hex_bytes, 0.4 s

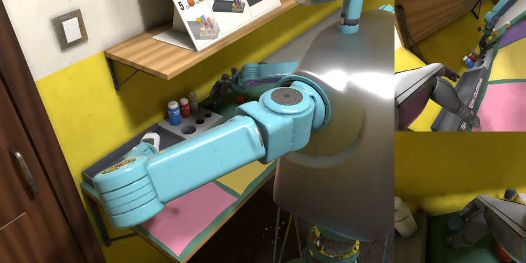R -7 792 1262, -58 81 -9, -17 -1 99, 38, tips 15 10 125, 16 83 125, 6 43 75. L -180 696 817, -3 93 37, 9 37 -92, 96, tips 15 12 123, 21 -106 124, 4 -106 125. Base. Camera 813, -5 60 80, 100 9 0

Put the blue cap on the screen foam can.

8047FD8298008008009F37FF8098008017F6800800800800800800800800800800000800800800800800800800800800800800800
